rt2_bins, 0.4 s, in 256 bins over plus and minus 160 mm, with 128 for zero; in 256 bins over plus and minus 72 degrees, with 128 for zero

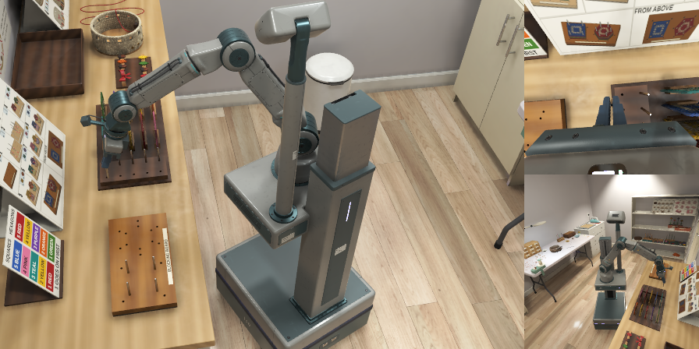R 283 564 116, 14 31 -94, 92 -40 0, 4. Base. Camera -1066 977 1458, 56 -42 -71, -56 -82 4

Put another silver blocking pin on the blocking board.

0 46 138 128 128 128 128 254 128 128 128
